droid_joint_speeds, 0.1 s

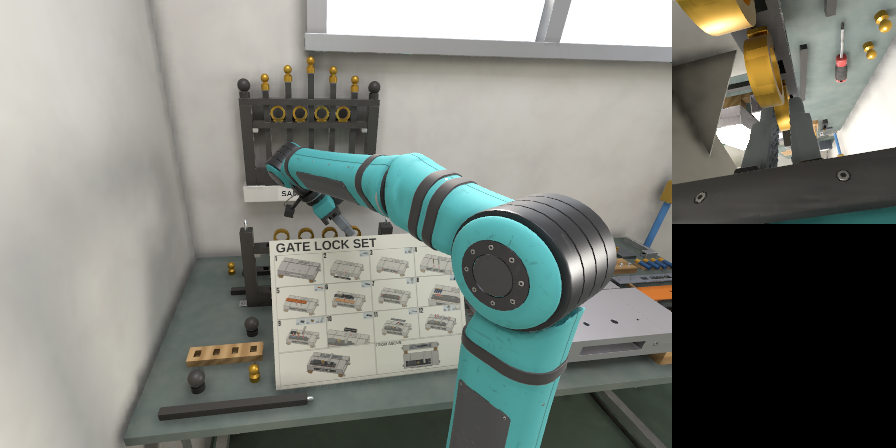R joints -5 -1 101 -36 98 115, 596 -85 215, -22 -61 -76, 94 -34 0, 12. Base. Camera -70 323 615, 78 -44 -44, -47 -88 3

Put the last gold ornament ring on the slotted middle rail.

[0.00, 0.00, 0.00, 0.00, 0.00, 0.00, 0.80, 0.000, 0.000, 0.00]
